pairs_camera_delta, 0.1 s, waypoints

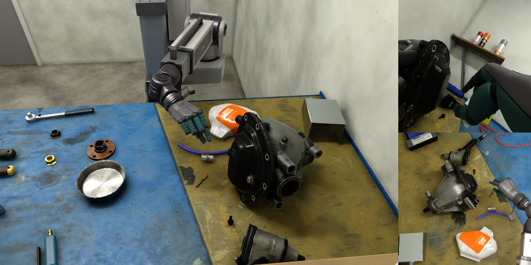R 18 17 895, 46 88 9, 35 -8 -93, 11, tips 15 26 122, 15 69 123, 6 36 86, -8 31 77, -18 32 69. Camera 1703, 0 -73 -69

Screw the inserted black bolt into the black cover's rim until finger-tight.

position x=+1 y=+0 z=+0 rotation rx=+0.0 ry=+0.0 rz=+0.1 grip=-1 thumb thumb_x=+0 thumb_y=+0 thumb_z=+0 index index_x=+0 index_y=-1 index_z=+0 middle middle_x=+0 middle_y=+0 middle_z=+0 ring ring_x=+0 ring_y=+0 ring_z=+0 little little_x=+0 little_y=+1 little_z=+2
